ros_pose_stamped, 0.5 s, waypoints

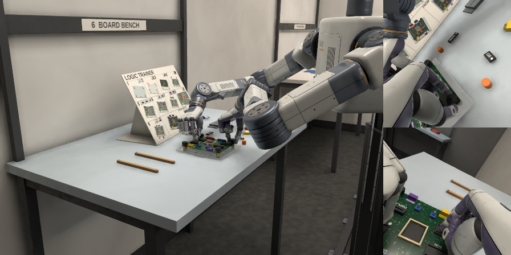R 526 -165 33, -7 37 -93, 54 80 28, 0, tips 21 44 80, 18 42 122, 6 43 75, -10 40 66, -22 39 60. L 389 -167 37, 0 0 -100, -66 75 0, 7, tips 16 -31 124, 16 -60 125, 7 -45 69, -10 -42 62, -21 -40 56. Base. Camera 573 1092 433, -3 -96 -27, -100 3 0
right_pose: {position: {x: 0.5263, y: -0.1653, z: 0.0335}, orientation: {x: -0.269, y: -0.944, z: -0.171, w: 0.083}}
right_gripper: {position: 0.0000}
right_thumb: {thumb_x: 0.0208, thumb_y: 0.0443, thumb_z: 0.0801}
right_index: {index_x: 0.0184, index_y: 0.0415, index_z: 0.1217}
right_middle: {middle_x: 0.0058, middle_y: 0.0432, middle_z: 0.0745}
right_ring: {ring_x: -0.0100, ring_y: 0.0399, ring_z: 0.0659}
right_little: {little_x: -0.0224, little_y: 0.0389, little_z: 0.0598}
left_pose: {position: {x: 0.3887, y: -0.1668, z: 0.0370}, orientation: {x: 0.355, y: -0.935, z: 0.000, w: 0.000}}
left_gripper: {position: 0.0066}
left_thumb: {thumb_x: 0.0159, thumb_y: -0.0305, thumb_z: 0.1244}
left_index: {index_x: 0.0156, index_y: -0.0597, index_z: 0.1251}
left_middle: {middle_x: 0.0066, middle_y: -0.0446, middle_z: 0.0691}
left_ring: {ring_x: -0.0103, ring_y: -0.0423, ring_z: 0.0624}
left_little: {little_x: -0.0215, little_y: -0.0404, little_z: 0.0564}
base: {forward: 0.0000, left: 0.0000, turn_left: 0.000}

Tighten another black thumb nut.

right_pose: {position: {x: 0.5230, y: -0.1686, z: 0.0172}, orientation: {x: -0.269, y: -0.945, z: -0.163, w: 0.087}}
right_thumb: {thumb_x: 0.0216, thumb_y: 0.0442, thumb_z: 0.0807}
right_index: {index_x: 0.0193, index_y: 0.0366, index_z: 0.1197}
right_middle: {middle_x: 0.0058, middle_y: 0.0432, middle_z: 0.0744}
right_ring: {ring_x: -0.0099, ring_y: 0.0402, ring_z: 0.0666}
right_little: {little_x: -0.0223, little_y: 0.0392, little_z: 0.0598}
left_pose: {position: {x: 0.3901, y: -0.1683, z: 0.0359}, orientation: {x: 0.355, y: -0.935, z: -0.001, w: 0.001}}
left_gripper: {position: 0.0000}
left_thumb: {thumb_x: 0.0112, thumb_y: -0.0455, thumb_z: 0.1215}
left_index: {index_x: 0.0206, index_y: -0.0479, index_z: 0.1211}
left_middle: {middle_x: 0.0065, middle_y: -0.0447, middle_z: 0.0685}
left_ring: {ring_x: -0.0103, ring_y: -0.0422, ring_z: 0.0625}
left_little: {little_x: -0.0214, little_y: -0.0405, little_z: 0.0560}
base: {forward: -0.0001, left: -0.0001, turn_left: 0.000}
